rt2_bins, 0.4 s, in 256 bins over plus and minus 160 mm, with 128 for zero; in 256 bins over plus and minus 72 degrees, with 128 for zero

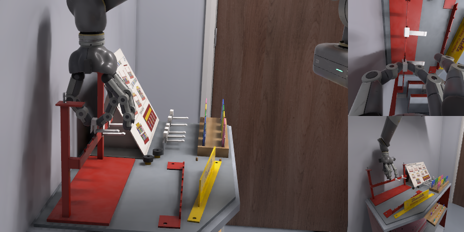R 738 9 206, -5 1 -100, -97 22 5, 8, tips 0 -20 174, 30 80 178, 0 11 178, -30 80 178. Base. Camera 775 1270 564, -17 -95 -27, -99 17 4

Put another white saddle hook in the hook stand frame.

0 127 129 111 131 129 126 255 128 128 128 128 128 128 128 128 128 128 128 128 128 128 128
